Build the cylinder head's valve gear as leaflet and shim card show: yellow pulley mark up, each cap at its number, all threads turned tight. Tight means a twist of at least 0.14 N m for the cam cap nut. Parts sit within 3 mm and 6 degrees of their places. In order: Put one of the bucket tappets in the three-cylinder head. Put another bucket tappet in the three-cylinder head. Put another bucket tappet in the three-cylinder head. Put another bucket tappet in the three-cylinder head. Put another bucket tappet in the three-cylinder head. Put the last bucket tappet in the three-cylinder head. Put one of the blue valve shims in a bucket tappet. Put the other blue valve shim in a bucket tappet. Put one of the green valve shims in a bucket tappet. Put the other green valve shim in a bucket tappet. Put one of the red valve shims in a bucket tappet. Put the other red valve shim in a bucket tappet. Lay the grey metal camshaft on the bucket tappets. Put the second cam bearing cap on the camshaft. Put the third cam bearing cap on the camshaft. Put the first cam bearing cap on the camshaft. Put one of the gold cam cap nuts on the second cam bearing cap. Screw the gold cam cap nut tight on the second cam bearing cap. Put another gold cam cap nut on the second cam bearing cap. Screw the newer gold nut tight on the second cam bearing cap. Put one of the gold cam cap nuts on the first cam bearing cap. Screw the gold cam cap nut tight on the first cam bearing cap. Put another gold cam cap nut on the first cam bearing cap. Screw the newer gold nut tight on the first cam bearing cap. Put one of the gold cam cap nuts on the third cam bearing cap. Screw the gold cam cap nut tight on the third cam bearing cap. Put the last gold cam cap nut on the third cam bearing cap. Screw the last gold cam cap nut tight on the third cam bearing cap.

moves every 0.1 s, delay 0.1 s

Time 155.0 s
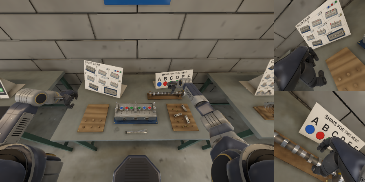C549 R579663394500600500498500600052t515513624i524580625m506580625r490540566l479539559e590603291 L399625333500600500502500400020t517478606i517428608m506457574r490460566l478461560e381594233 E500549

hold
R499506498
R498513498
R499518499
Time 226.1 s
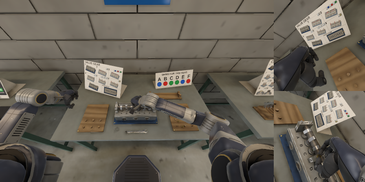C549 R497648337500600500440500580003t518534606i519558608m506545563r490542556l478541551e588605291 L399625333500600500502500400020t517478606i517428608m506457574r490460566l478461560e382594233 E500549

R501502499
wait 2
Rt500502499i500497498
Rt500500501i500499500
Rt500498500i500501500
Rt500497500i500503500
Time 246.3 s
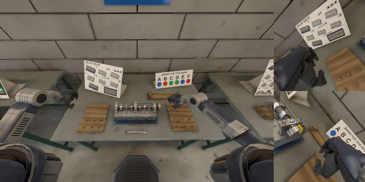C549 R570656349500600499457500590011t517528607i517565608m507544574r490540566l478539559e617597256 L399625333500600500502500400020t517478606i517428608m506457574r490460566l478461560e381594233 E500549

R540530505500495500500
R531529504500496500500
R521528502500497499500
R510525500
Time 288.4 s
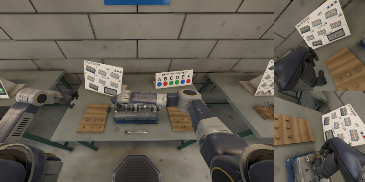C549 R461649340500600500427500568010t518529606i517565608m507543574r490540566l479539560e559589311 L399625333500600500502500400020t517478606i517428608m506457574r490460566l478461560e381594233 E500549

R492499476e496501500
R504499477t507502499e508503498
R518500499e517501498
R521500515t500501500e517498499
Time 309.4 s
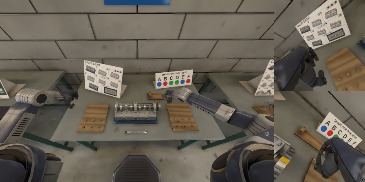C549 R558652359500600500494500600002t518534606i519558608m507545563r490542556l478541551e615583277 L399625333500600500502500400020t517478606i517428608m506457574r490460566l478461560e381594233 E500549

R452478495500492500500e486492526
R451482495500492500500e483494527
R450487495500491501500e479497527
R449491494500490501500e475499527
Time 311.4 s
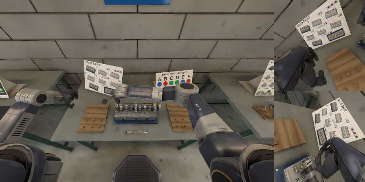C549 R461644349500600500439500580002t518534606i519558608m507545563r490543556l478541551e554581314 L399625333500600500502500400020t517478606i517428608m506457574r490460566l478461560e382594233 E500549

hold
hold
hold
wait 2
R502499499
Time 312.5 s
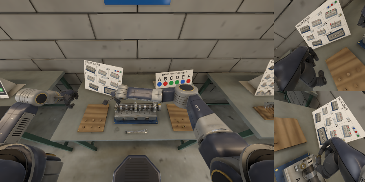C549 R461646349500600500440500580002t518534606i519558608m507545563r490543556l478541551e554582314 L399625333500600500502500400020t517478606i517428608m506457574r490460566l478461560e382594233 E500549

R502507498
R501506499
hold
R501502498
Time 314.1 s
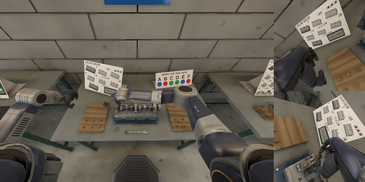C549 R461649349500600500440500580009t518529606i518564608m507544566r490542558l478541553e554584313 L399625333500600500502500400020t517478606i517428608m506457574r490460566l478461560e382594233 E500549

R501495500500490500500m500500505r500499505
R501497499500489500500r500498503l500500503
R501499494500491500500m500500502r500500502
R499500486l500500501e502498500
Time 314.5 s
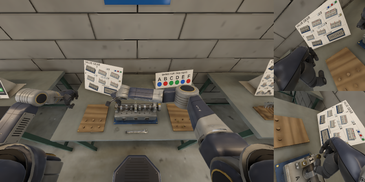C549 R461648349500600500430500571009t518530606i518564608m506543573r490540565l479539558e556583314 L399625333500600500502500400020t517478606i517428608m506457574r490460566l478461560e382594233 E500549

R504500490l500500501
R514499506
R514500518
R505501523
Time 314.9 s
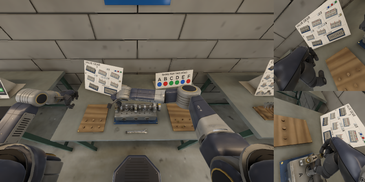C549 R462648346500600500426500568011t518530606i518567609m506543574r490540566l478539559e559583314 L399626333500600500502500400020t517478606i517428608m506457574r490460566l478461560e382594233 E500549

R488500508
R480499490e481497502
R486499479
R497499475
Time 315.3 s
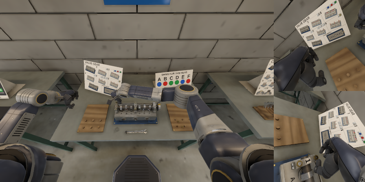C549 R460649351501600500427501569010t514529607i518565608m506543574r490540566l478539560e554582314 L399625333500600500502500400020t517478606i517428608m506457574r490460566l478461560e381594233 E500549

R511499487t505501499
R522500508t501500500
R516500519
R505500524t499500500
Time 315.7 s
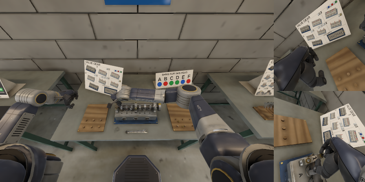C549 R462648346500600500427500568010t518530606i518566608m506543574r490540566l478539560e559583314 L399625333500600500502500400020t517478606i517428608m506457574r490460566l478461560e382594233 E500549

R488499508e483496502
R480499489e482498501
R486499479e491500500
R498499475e505502499
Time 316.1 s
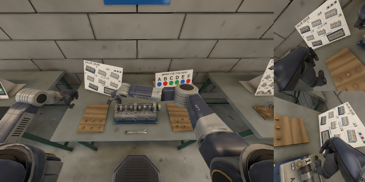C549 R460648351501600500427501569011t513529607i518565608m506543574r490540566l478539560e554582314 L399625333500600500502500400020t517478606i517428608m506457574r490460566l478461560e381594232 E500549

R512500488t505501499e515501499
R522500508t501500500
R516500519
R505500524
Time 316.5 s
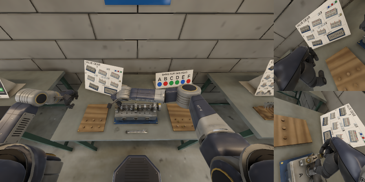C549 R462648346499600500426500568011t518529606i518566608m506543574r490540566l478539560e559582314 L399625333500600500502500400020t517478606i517428608m506457574r490460566l478461560e382594233 E500549

R488499508
R480499489
R486499479e491499500
R498499475e505499500
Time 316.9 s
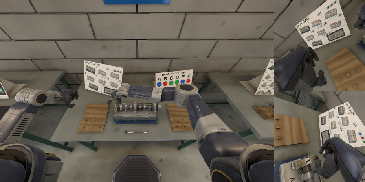C549 R460649351501600500427501569010t514529607i518565608m506543574r490540566l478539560e554582314 L399625333500600500502500400020t517478606i517428608m506457574r490460566l478461560e381594232 E500549

R512500488t504501499
R522500508t501501500
R516499519
R505500524
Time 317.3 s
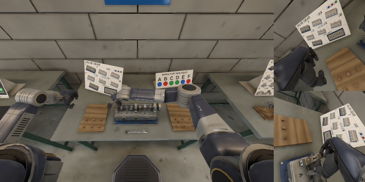C549 R462648346499600500426500568011t518529606i518566608m506543574r490540566l478539560e559582314 L399625333500600500502500400020t517478606i517428608m506457574r490460566l478461560e382594233 E500549

R488500508
R480499490e481498501
R486499479e490497501
R498499475t504501499
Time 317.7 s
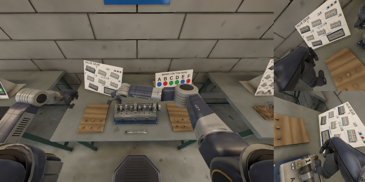C549 R460649351501600500427501569011t514528607i518565608m506543574r490540566l478539560e553582314 L399625333500600500502500400020t517478606i517428608m506457574r490460566l478461560e381594232 E500549

R512499488t504502499
R522500508t501500500
R516500519
R505501524t499500500
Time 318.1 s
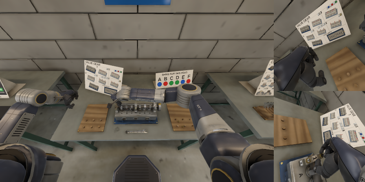C549 R462648346499600500426500568010t518529607i518566608m506543574r490540566l478539560e559582314 L399625333500600500502500400020t517478606i517428608m506457574r490460566l478461560e382594233 E500549

R488499508
R480499489
R486499479e491500500
R498499475e505499500
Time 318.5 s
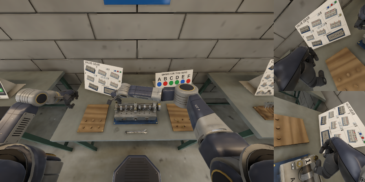C549 R460649351501600500427501569011t513528607i518565608m506543574r490540566l478539560e554582314 L399625333500600500502500400020t517478606i517428608m506457574r490460566l478461560e381594232 E500549

R512500488t505502499e514498500
R522500508t501500500
R516500518
R505500524
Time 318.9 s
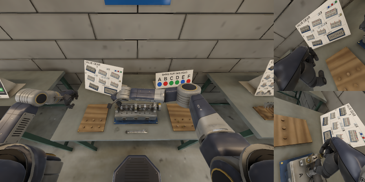C549 R462649346499600500426500568010t518529606i518566608m506543574r490540566l478539560e559581315 L399625333500600500502500400020t517478606i517428608m506457574r490460566l478461560e382594233 E500549

R488499509
R480499490
R486499479
R498499474t504501499e505500500
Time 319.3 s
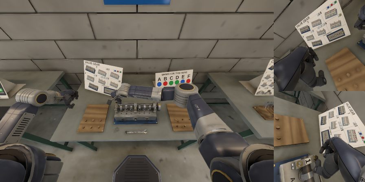C549 R460649351501600500427501569011t514528607i518565608m506543574r490540566l478539560e553581314 L399625333500600500502500400020t517478606i517428608m506457574r490460566l478461560e381594233 E500549

R512500488t504502499
R522499509
R516500518t500501500
R505500524t499500500
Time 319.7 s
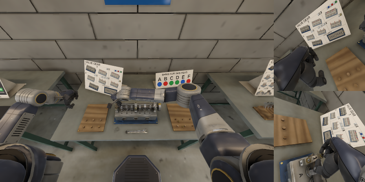C549 R462648346500600500427500568010t518530606i518566609m506543574r490540566l478539560e559581315 L399625333500600500502500400020t517478606i517428608m506457574r490460566l478461560e382594233 E500549

R488499508
R480499489e481498501
R486499479e491499500
R498499475t504501500e505502499
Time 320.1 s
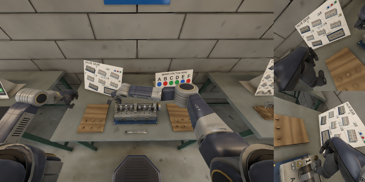C549 R460649351501600500427501569011t513528607i518565608m506543574r490540566l478539560e553581314 L399625333500600500502500400020t517478606i517428608m506457574r490460566l478461560e381594232 E500549

R512500488t505502499e515501499
R522500508t501500500e518499499
R516499519e508498500
R505500524e494497501
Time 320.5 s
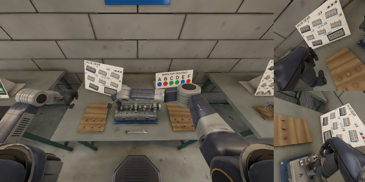C549 R462649346499600500426500568010t518530606i518566608m506543574r490540566l478539560e559581315 L399625333500600500502500400020t517478606i517428608m506457574r490460566l478461560e382594233 E500549

R488499508e484499501
R480499490e480500501
R486499479e491501500
R498499474e505502499
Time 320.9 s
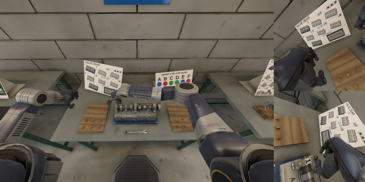C549 R460649351501600500427501569011t514528607i518565608m506543574r490540566l478539560e553580314 L399625333500600500502500400020t517478606i517428608m506457574r490460566l478461560e381594233 E500549

R512500488t504501499e514501499
R522500508t501501499e518500499
R516500519e508499500
R505500524e494498501
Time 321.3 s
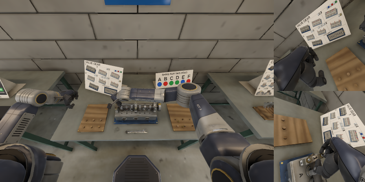C549 R462649346499600500427500568011t518529606i518566608m506543574r490540566l478539560e559581315 L399625333500600500502500400020t517478606i517428608m506457574r490460566l478461560e382594233 E500549

R488499509e483499501
R480499490e482500500
R486499478e490500500
R498500474
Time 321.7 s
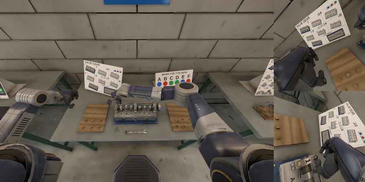C549 R460649351501600500427501569010t514529606i518565608m506543574r490540566l478539560e553580314 L399625333500600500502500400020t517478606i517428608m506457574r490460566l478461560e381594232 E500549

R506500482
R507500493
hold
hold
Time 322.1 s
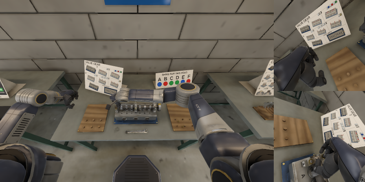C549 R460649344500600500427500569010t518529606i518565608m506543574r490540566l478539560e556581315 L399625333500600500502500400020t517478606i517428608m506457574r490460566l478461560e382594233 E500549

hold
hold
R510498509
R518499518
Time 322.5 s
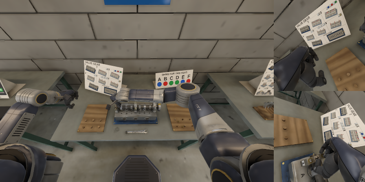C549 R460649344500600500427500569010t518529606i518565608m506543574r490540566l478539560e556581314 L399625333500600500502500400020t517478606i517428608m506457574r490460566l478461560e382594233 E500549

R510500523
R499500521
R484499499e480497502
R481499483
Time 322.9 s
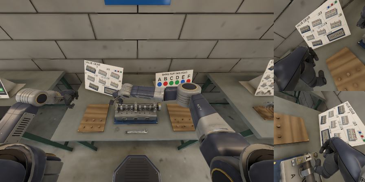C549 R462649352501600500427500568010t518529606i518565608m506543574r490540566l478539560e556581314 L399625333500600500502500400020t517478606i517428608m506457574r490460566l478461560e382594233 E500549

R492498476
R503499477
R518500499
R521500515
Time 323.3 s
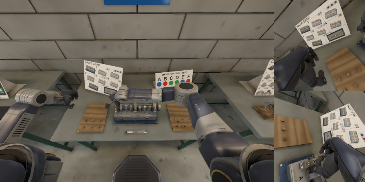C549 R460649345500600500427500568010t517529606i518565608m506543574r490540566l478539560e555581315 L399625333500600500502500400020t517478606i517428608m506457574r490460566l478461560e382594233 E500549

R510500521
R497500518e487496502
R483499499e480497502
R480499483e484500500
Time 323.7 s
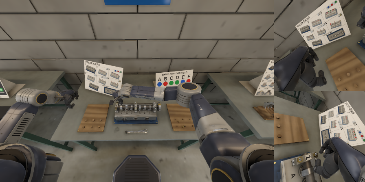C549 R462649352500600500427500569010t518529606i518565608m506543574r490540566l478539560e556580314 L399625333500600500502500400020t517478606i517428608m506457574r490460566l478461560e381594233 E500549

R492498476e498500500
R503499477
R518500499
R521500515
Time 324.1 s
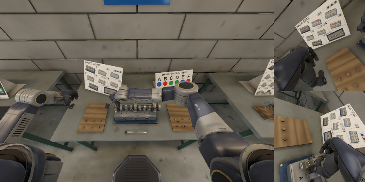C549 R460649345500600500427500568010t517529606i518565608m506543574r490540566l478539560e555580315 L399625333500600500502500400020t517478606i517428608m506457574r490460566l478461560e382594233 E500549

R511500521
R497500518
R483499499
R480499482e483497501
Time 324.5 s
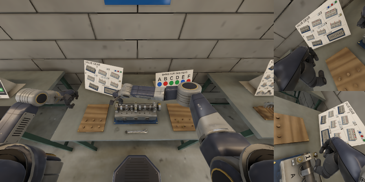C549 R462649352500600500427500569010t518529606i518565608m506543574r490540566l478539560e556580314 L399625333500600500502500400020t517478606i517428608m506457574r490460566l478461560e381594233 E500549

R492499476
R503499477
R518500499
R521499515
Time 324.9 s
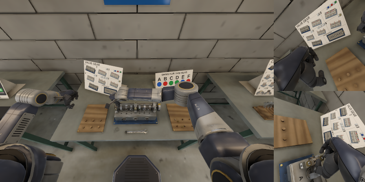C549 R460649345500600500427500568010t517529606i518565608m506543574r490540566l478539560e555580315 L399625333500600500502500400020t517478606i517428608m506457574r490460566l478461560e382594233 E500549

R510500521500500500500
R497500519
R483499499
R481499483e484498501
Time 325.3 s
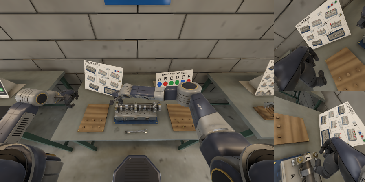C549 R462649352500600500427500568010t518529606i518565608m506543574r490540566l478539560e556580315 L399625333500600500502500400020t517478606i517428608m506457574r490460566l478461560e381594233 E500549

R492499475
R503499475
R516499494t506500501
R521499514t501500500
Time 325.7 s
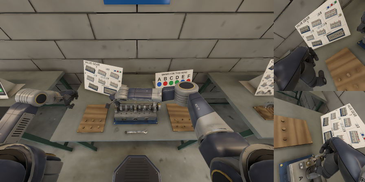C549 R460649345500600500427500568010t517529606i518565608m506543574r490540566l478539560e555580314 L399625333500600500502500400020t517478606i517428608m506457574r490460566l478461560e382594232 E500549

R510500522
R501500526t499500500e487496502
R490499509e482495502
R483499486
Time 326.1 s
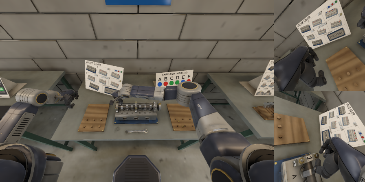C549 R463649352500600500427500568009t518530606i518564608m506543574r490540566l478539560e557579316 L400625333500600500502500400020t517478606i517428608m506457574r490460566l478461560e382594234 E500549

R493498484
R503498488t506500500
R506499494
hold
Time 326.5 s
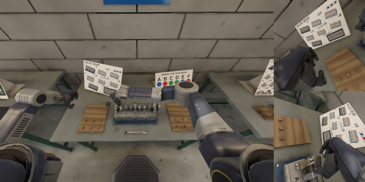C549 R460649348500600500427500568010t517529607i518564608m506543574r490540566l478539560e554579315 L399625333500600500502500400020t517478606i517428608m506457574r490460566l478461560e381594232 E500549

Rt499500500
Rt499500500
hold
hold
